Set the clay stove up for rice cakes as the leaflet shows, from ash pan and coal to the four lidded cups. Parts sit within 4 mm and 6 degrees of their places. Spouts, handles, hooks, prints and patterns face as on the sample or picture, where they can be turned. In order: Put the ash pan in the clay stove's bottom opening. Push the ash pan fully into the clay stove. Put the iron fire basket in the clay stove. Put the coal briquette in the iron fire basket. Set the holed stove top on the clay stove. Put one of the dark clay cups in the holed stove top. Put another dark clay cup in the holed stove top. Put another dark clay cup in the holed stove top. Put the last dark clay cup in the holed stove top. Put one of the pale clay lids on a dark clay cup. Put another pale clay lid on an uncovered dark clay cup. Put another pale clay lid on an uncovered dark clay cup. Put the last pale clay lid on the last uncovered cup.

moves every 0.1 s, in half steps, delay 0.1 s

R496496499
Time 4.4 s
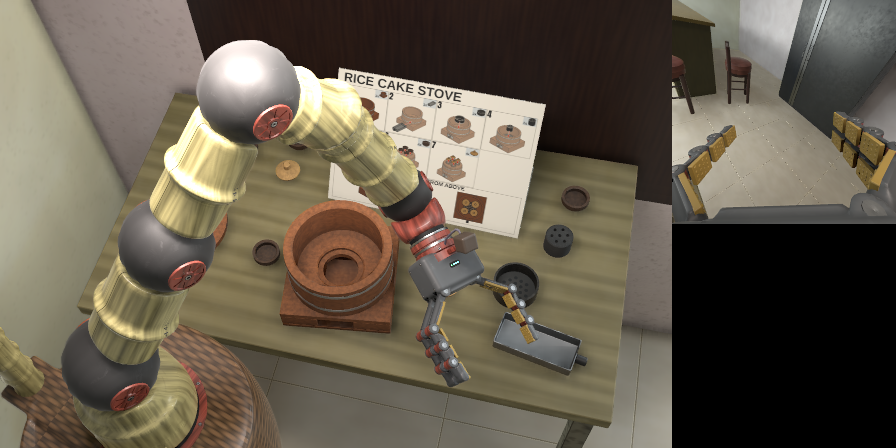C557 R540786371544533417420472446132e467672401

B499505500
B497517500
B495530500
B494538500
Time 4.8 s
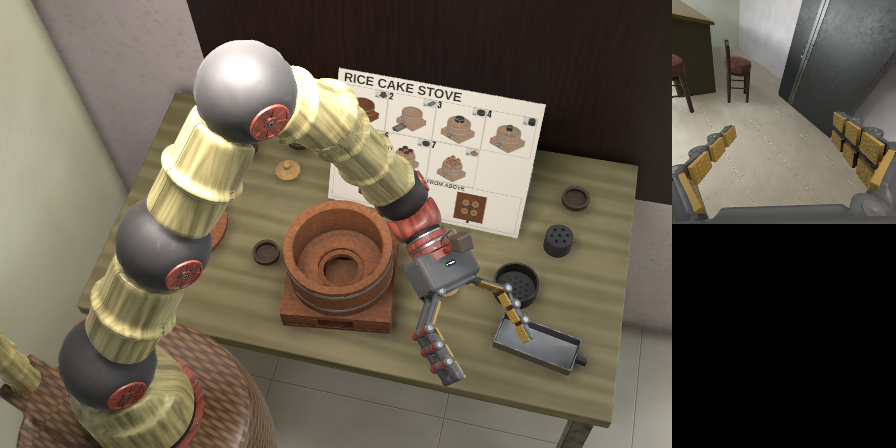C557 R537787372544534417420471447132e463671402

B495537500
R499498499 B496528500
B498513500
hold
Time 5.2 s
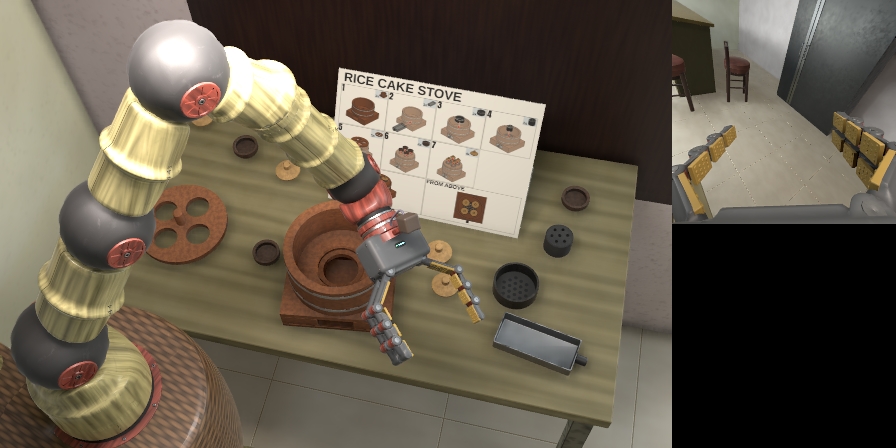C557 R520786380544533417420472447132e449672408

hold
hold
hold
hold
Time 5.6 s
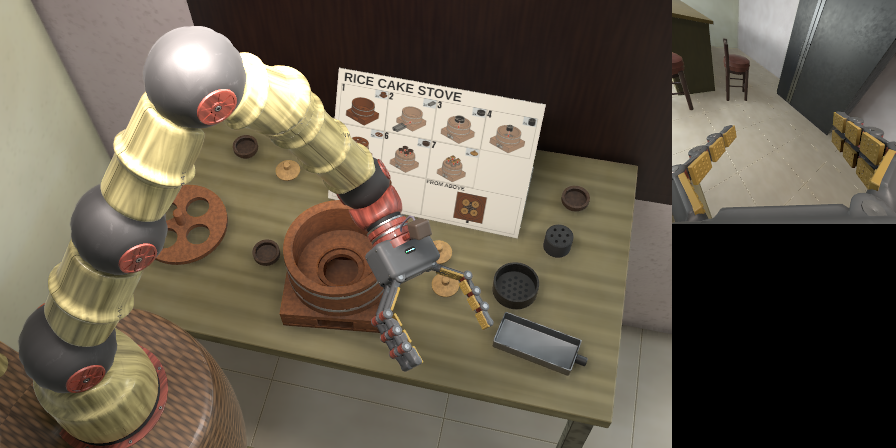C557 R524787378544534417420472447132e450672408

hold
hold
hold
hold
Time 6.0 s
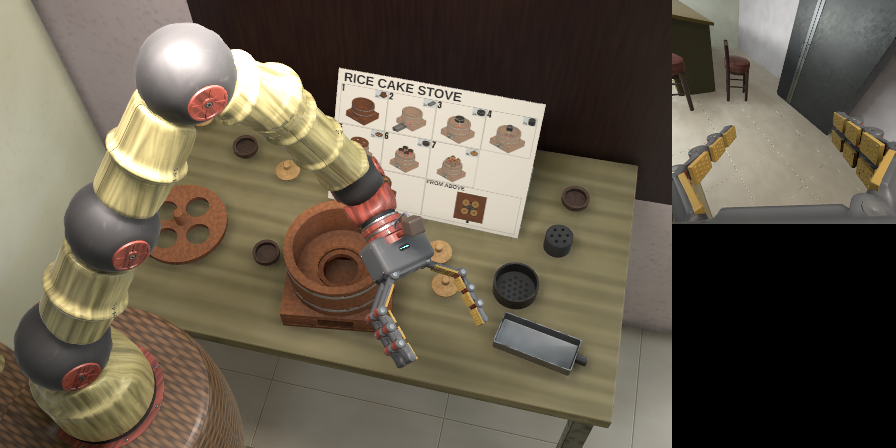C557 R523786378544533417420472446132e450672408

R503506503503500503460
R509516508507498504500
R521532516512496508500
R534548522516494512500
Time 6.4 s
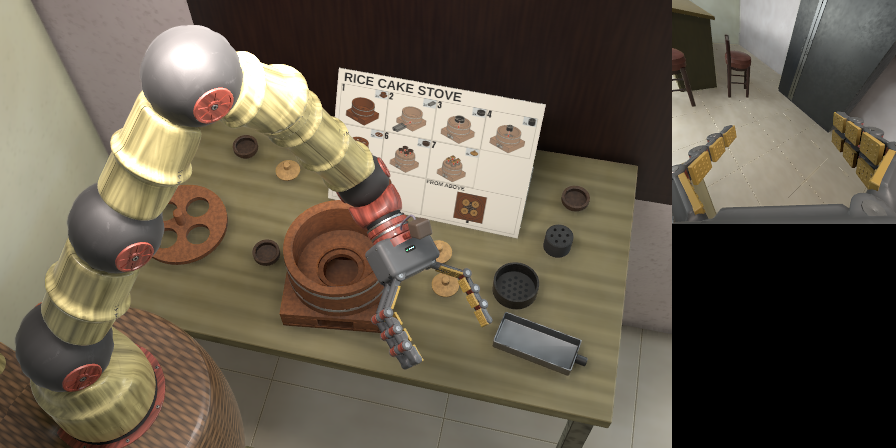C557 R525789379544537418422472445132e450672408

R545566527521494516500
R553576531526492518500
R554580535528492520500
R554580535528492520500
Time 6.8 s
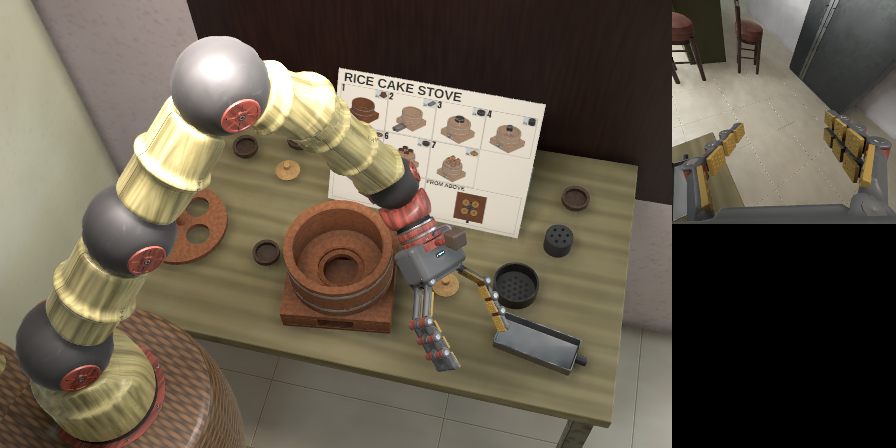C557 R537807387541557429428471436105e460679408

R554580535529490518500
R554580535531490520500
R553578537531490520500
R556578537529492518500
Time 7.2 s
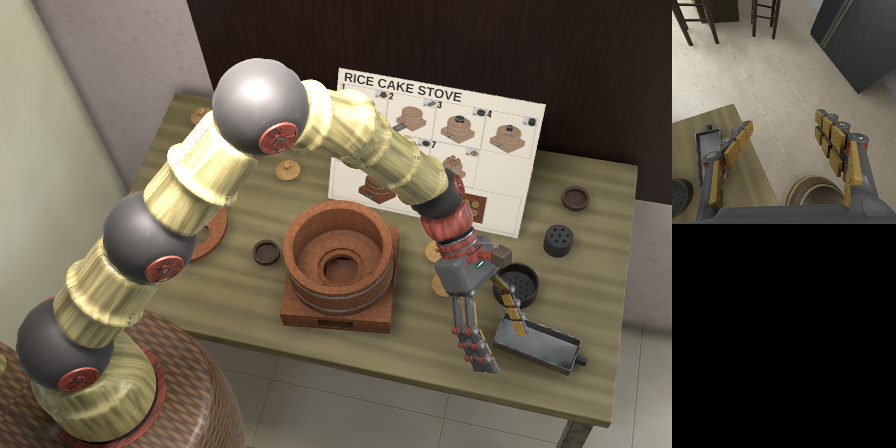C557 R548823394535574442436474428092e467686407

R556580537528492520500
R554580535528490520500
R554578535529490518500
R554578535529492518500
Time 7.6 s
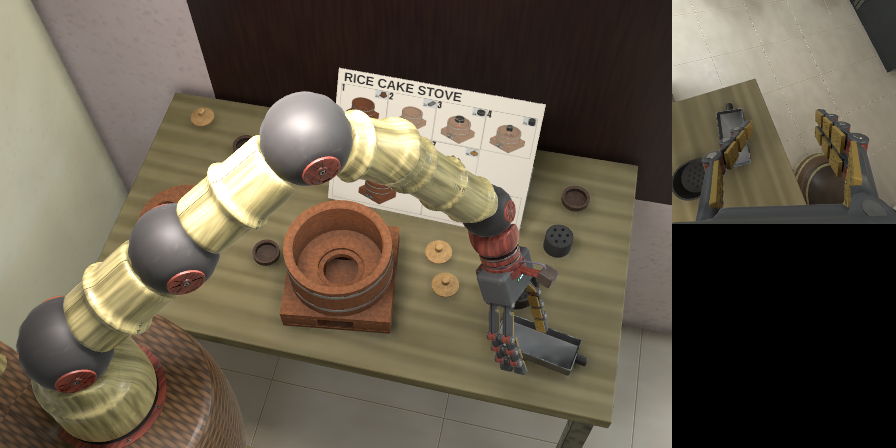C557 R561842402525588460443480420092e478698405

R554578535529492518500
R553580537529490518500
R554580535529490518500
R551578536529492518500
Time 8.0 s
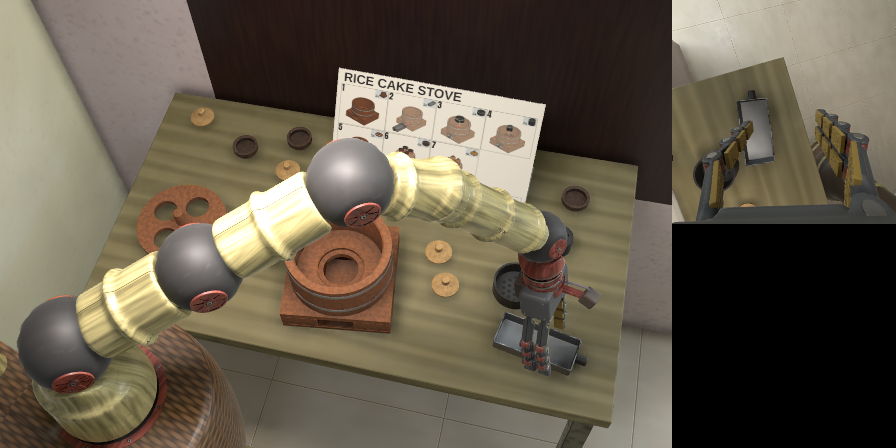C557 R573860410513597480451489414092e490716401

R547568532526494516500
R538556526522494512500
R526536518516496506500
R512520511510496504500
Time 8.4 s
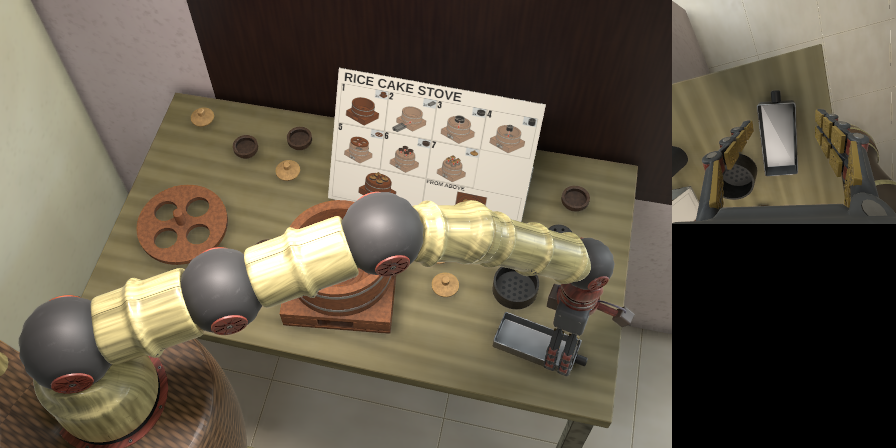C557 R583874416501600497455497411092e499741397

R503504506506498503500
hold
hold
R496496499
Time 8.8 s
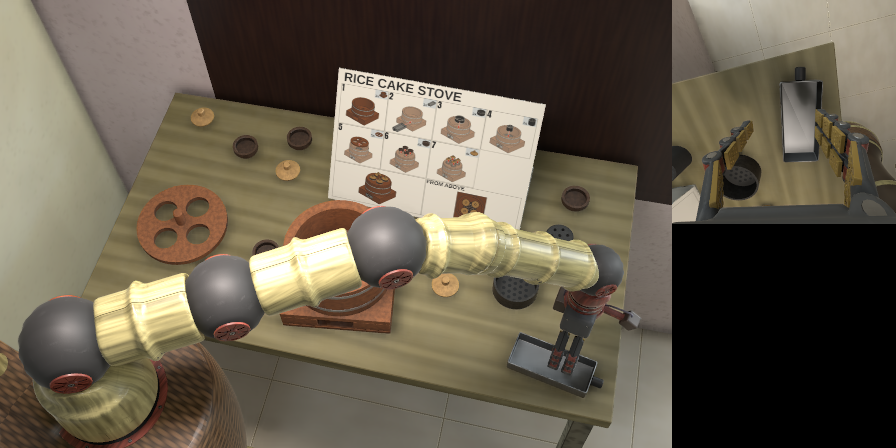C557 R585876418499600500456500410092e500748396

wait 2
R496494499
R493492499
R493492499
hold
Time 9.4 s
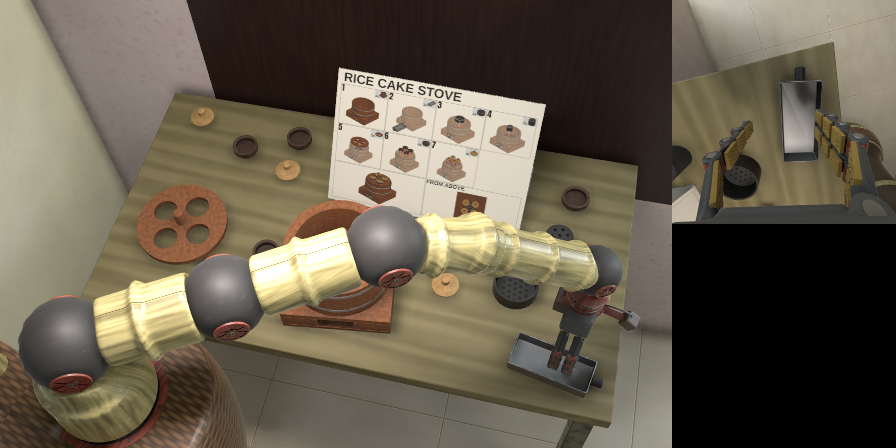C557 R584876417499600500456500410092e500746396

hold
hold
R500498492
R503498481
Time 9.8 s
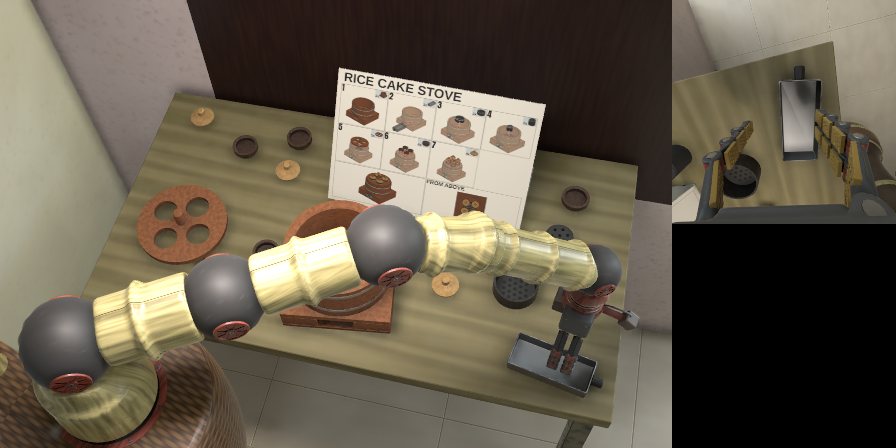C557 R584876417500600500456500410092e500747396

R510500468
R516504458
R515512460
R511520467500500497500
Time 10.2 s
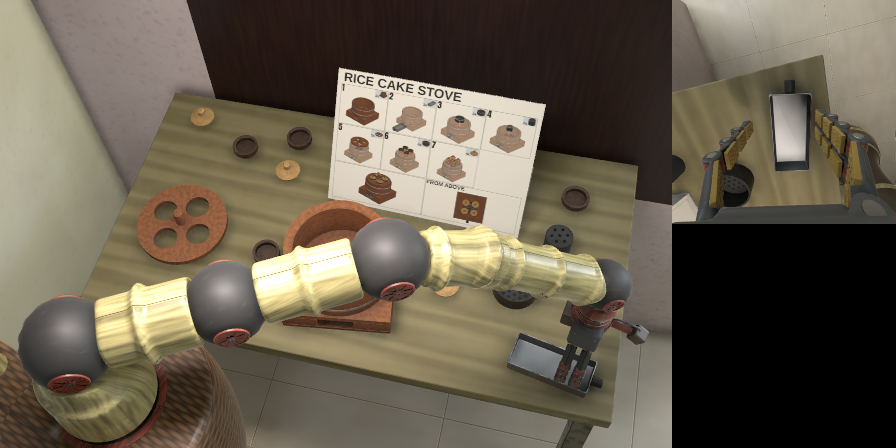C557 R588877410499600500456500410092e501750393

R503530481
R498534496
R494530500
R497518500499500499470
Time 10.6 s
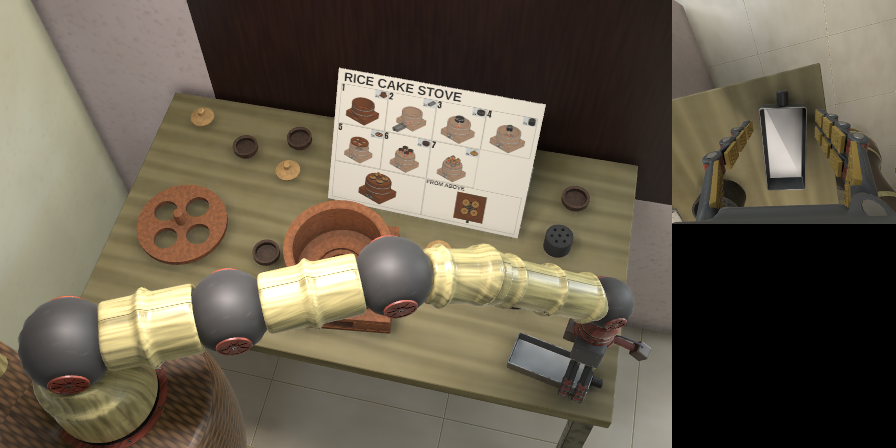C557 R589885407500600500456500410092e502757390

R497506497
R496502499
hold
hold
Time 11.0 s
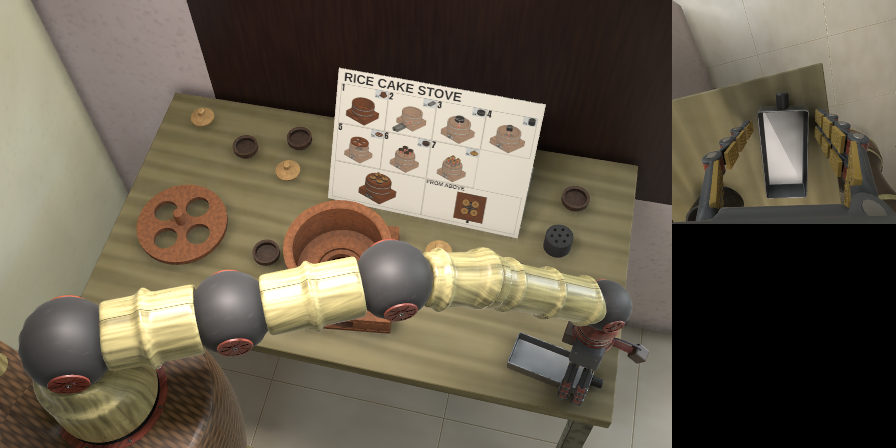C557 R589888407500600499456500410092e502760391

hold
hold
hold
hold
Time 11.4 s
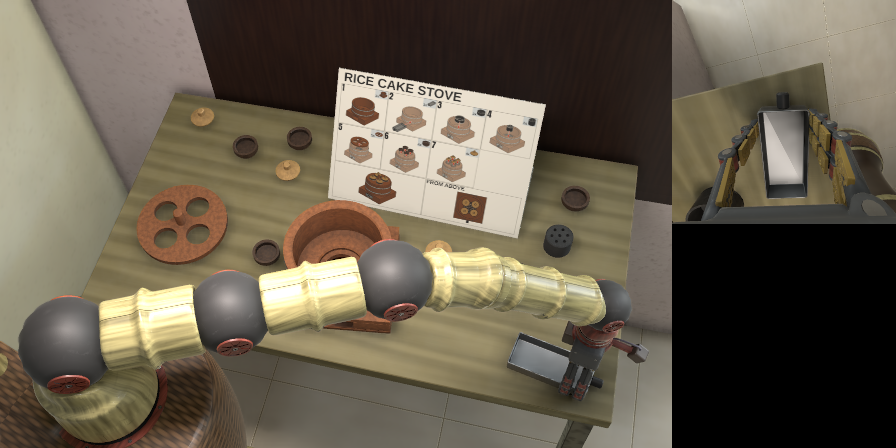C557 R589888407500600499456500410069e502760391

R494484497
R488474495500502500500
R473468489500508500490
R448470477500514500500
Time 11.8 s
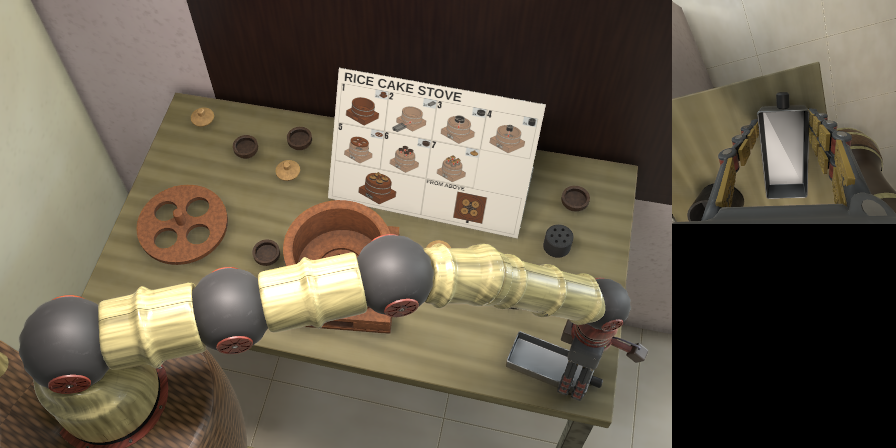C557 R587885406501600499454500411069e502753390

R422470467499520499500
R406468461497526500500
R397470461496528502500
R396474466496530502500
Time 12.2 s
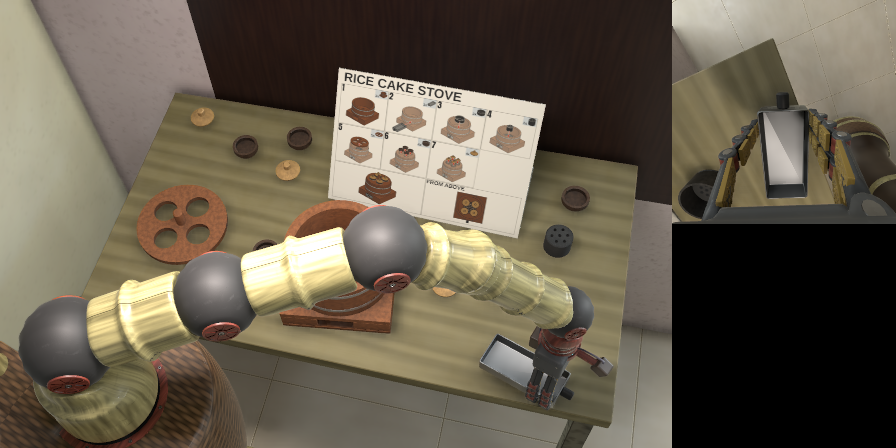C557 R571880399503600498441500419069e499735389

R395478470496530502500
R392478473497530500500
R390480476497530500500
R390484479496530502500
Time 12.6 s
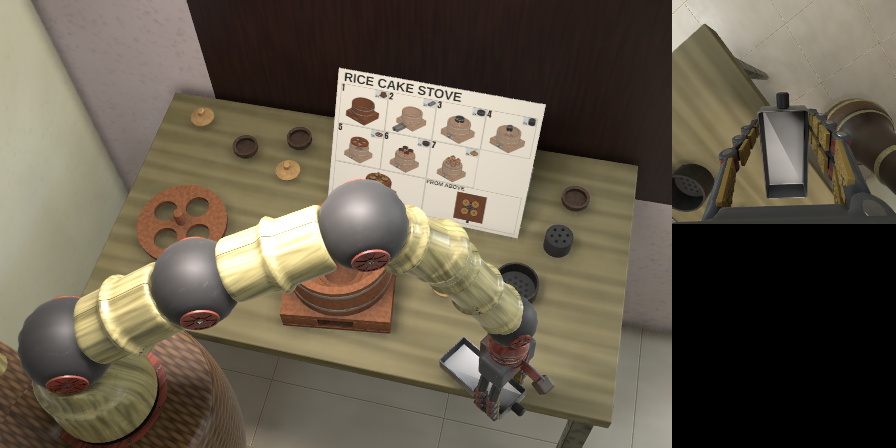C557 R548876393504600495424499435069e494718387

R390488482496530502500
R390490487496530502500
R389492492496530502500
R388494496494530500500
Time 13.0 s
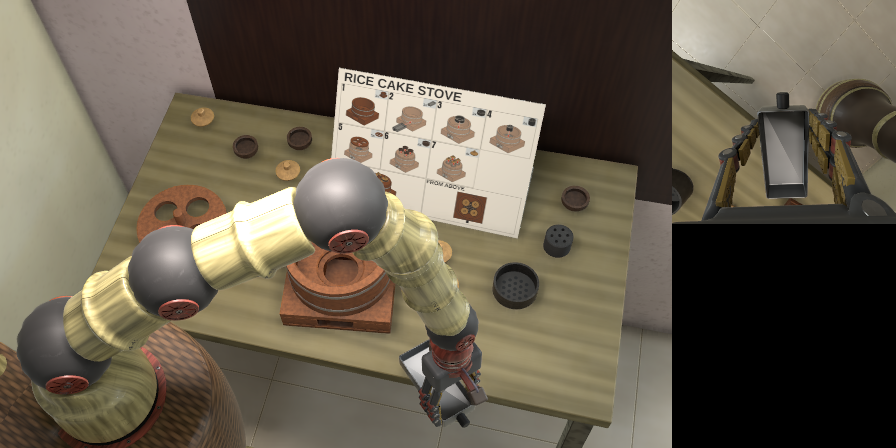C557 R522874389502600491410498456069e486706388

R388496499494530500500
R388498501497530500500
R388502504497530500500e479496527
R387506509497530500500
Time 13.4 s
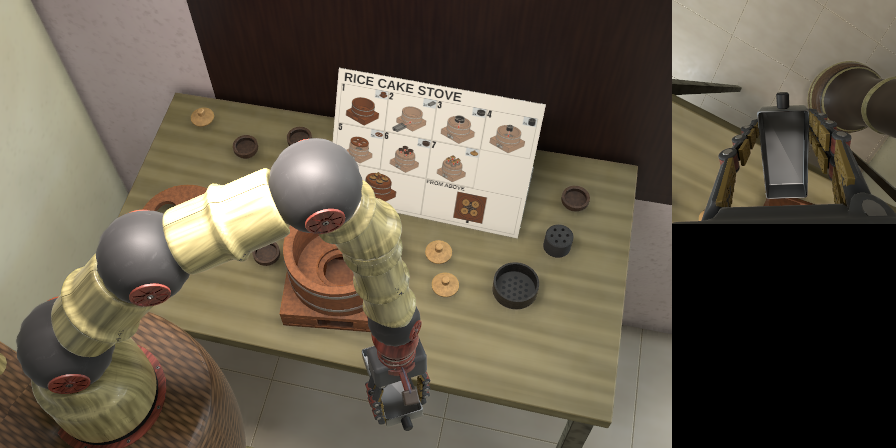C557 R499874390501599487403498477069e479703393

R386510513496528502500
R390512514497528503500
R406512520499522501500e471516535
R435510527499516501500
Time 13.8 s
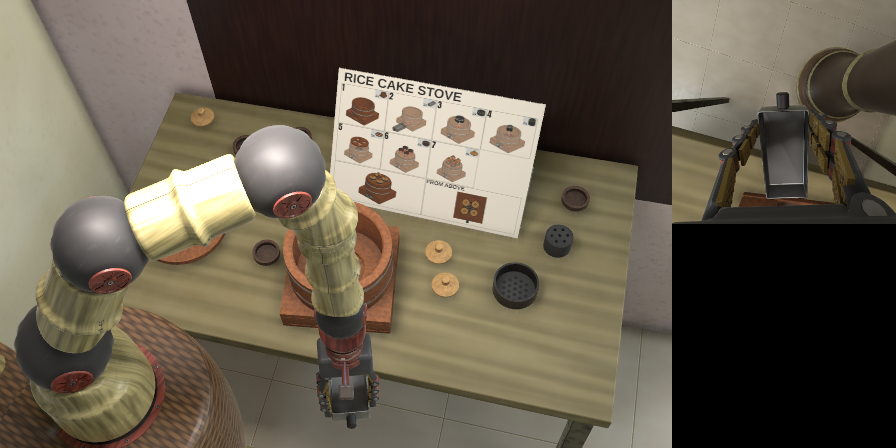C557 R479877393499599484400498495069e471705398

R462506527
R487502526501504501500
R495500514
hold
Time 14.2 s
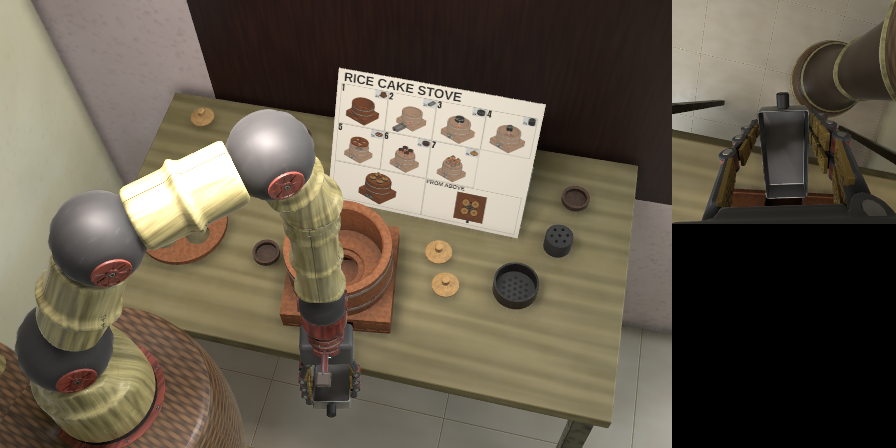C557 R473879399497599484400497501069e468706406

R496496499
hold
hold
hold
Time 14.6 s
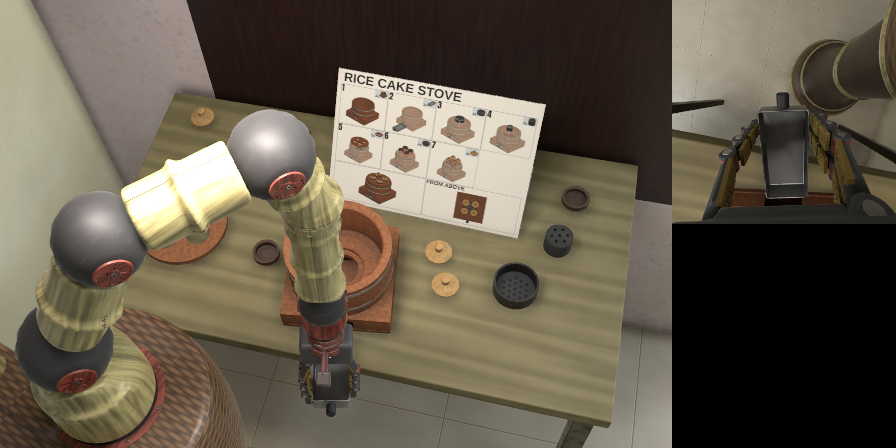C557 R473879399497599484400497501069e468706406

hold
R499498499
R499498499501500499500
hold
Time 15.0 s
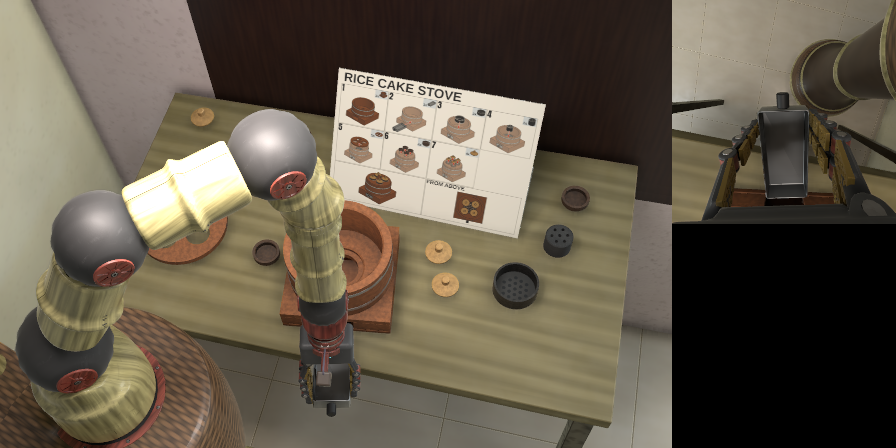C557 R473879399497599484400497501069e468707406

hold
hold
R499498507
R498500514500498497500
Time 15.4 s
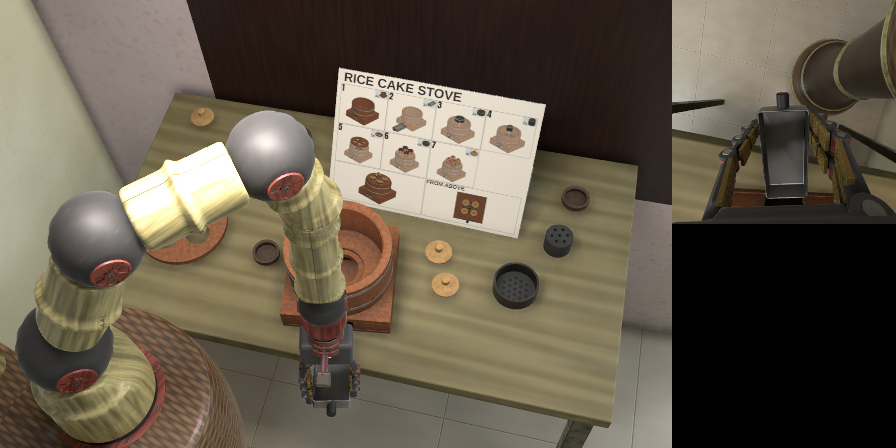C557 R473879399497599484400498501069e467707406

R498500520
R498498520
R504492517
R506490514
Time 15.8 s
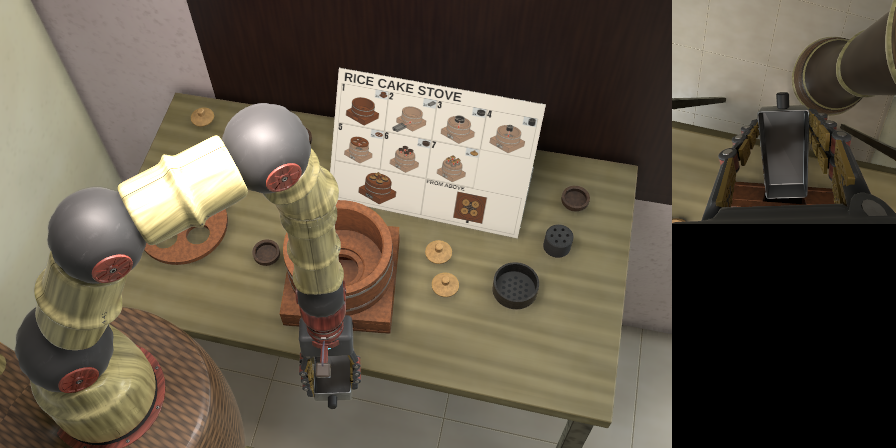C557 R473880403499599484400499500069e466708409

R505494512
R499500513503502500500
R491506516510506498500
R487510518514510496500
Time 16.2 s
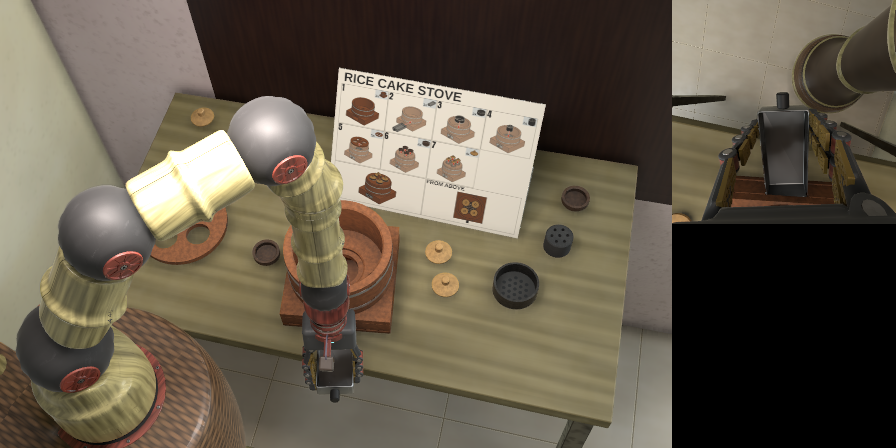C557 R474880407498599486400499502069e466708411

R491506510
hold
hold
R496498502503502500500
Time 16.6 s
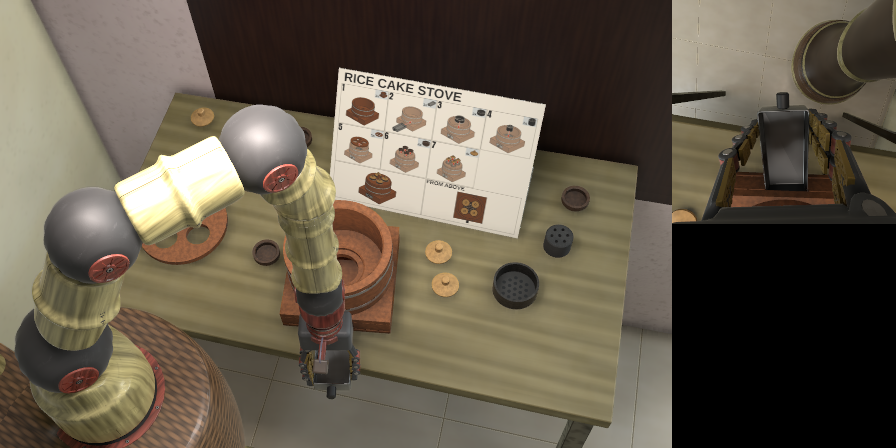C557 R473882409499599490400500504069e465709410

R493502505504504498500
R492504509507506498500
R491504516510506498500
R493506526510508498500
